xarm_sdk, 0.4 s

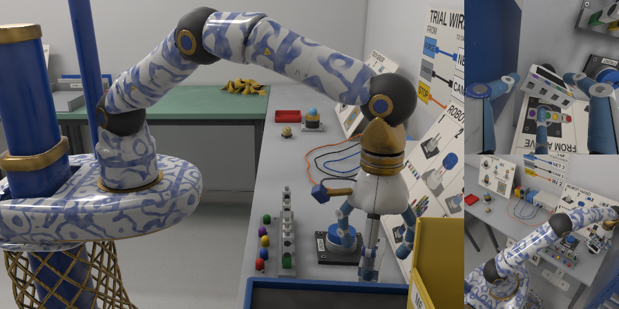R 556 -340 914, 0 0 -100, 37 93 0, 79, tips 0 -48 147, 41 24 147, -41 24 146. Base. Camera 378 -903 1311, -7 93 -37, 100 6 -4
arm.set_servo_cartesian([556.4, -340.4, 913.6, -179.9, 0.3, 158.3])
arm.set_gripper_position(475)
arm.move_thumb(0.0, -48.1, 146.8)
arm.move_index(41.2, 23.7, 146.8)
arm.move_middle(-41.2, 23.8, 146.4)
base.move(0.0, 0.0, 0.0)

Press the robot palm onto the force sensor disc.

arm.set_servo_cartesian([556.5, -340.5, 903.4, -179.9, 0.4, 158.3])
arm.set_gripper_position(476)
arm.move_thumb(0.0, -46.7, 146.8)
arm.move_index(39.8, 23.2, 146.8)
arm.move_middle(-41.2, 23.6, 146.4)
